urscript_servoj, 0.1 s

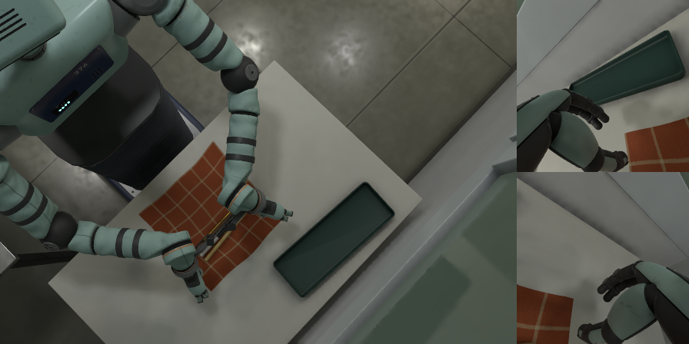R joints 36 14 -32 80 25 -101 101, 551 -148 84, 0 0 -100, 86 -51 0, 43, tips 13 12 104, 17 69 105, 3 67 105. L joints 50 20 -54 73 40 -99 117, 563 115 81, 1 0 -100, -86 -52 -1, 42, tips 13 -13 104, 18 -67 105, 4 -67 105. Torso joints 274. Base. Camera 580 39 1451, -9 9 -99, 72 70 0
servoj([0.6312, 0.2528, -0.5660, 1.4004, 0.4358, -1.7612, 1.7585]) # right
rq_move(119) # right
set_thumb([0.013, 0.012, 0.104]) # right
set_index([0.017, 0.069, 0.105]) # right
set_middle([0.003, 0.067, 0.105]) # right
servoj([0.8655, 0.3540, -0.9352, 1.2798, 0.6959, -1.7314, 2.0491]) # left
rq_move(123) # left
set_thumb([0.013, -0.013, 0.104]) # left
set_index([0.018, -0.067, 0.105]) # left
set_middle([0.004, -0.067, 0.105]) # left
set_torso([0.274])
set_base([0.000, 0.000, 0.0000])

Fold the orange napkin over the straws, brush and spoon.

servoj([0.6755, 0.1891, -0.5548, 1.3114, 0.4047, -1.7818, 1.8138]) # right
rq_move(132) # right
set_thumb([0.013, 0.016, 0.104]) # right
set_index([0.017, 0.066, 0.105]) # right
set_middle([0.003, 0.065, 0.105]) # right
servoj([0.8653, 0.3516, -0.9321, 1.2762, 0.6966, -1.7327, 2.0541]) # left
rq_move(142) # left
set_thumb([0.013, -0.016, 0.104]) # left
set_index([0.018, -0.065, 0.105]) # left
set_middle([0.004, -0.066, 0.105]) # left
set_base([0.000, 0.000, 0.0001])
